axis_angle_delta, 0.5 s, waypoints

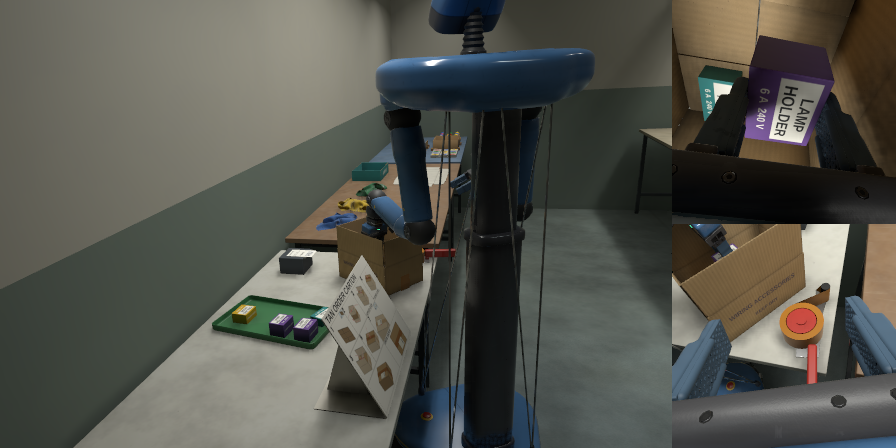R 412 -138 325, 18 87 -45, 98 -19 2, 94. L 334 258 130, 15 7 -99, -40 92 0, 54. Base. Camera -1455 800 850, 93 -21 -30, -24 -97 -7

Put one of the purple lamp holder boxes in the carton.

right position: -0.1 0.0 0.0
left position: 0.2 0.2 -8.0; rotation: -0.02 -1.00 -0.07 0.1; gripper: 6.5
base: 0.0 0.0 0.0
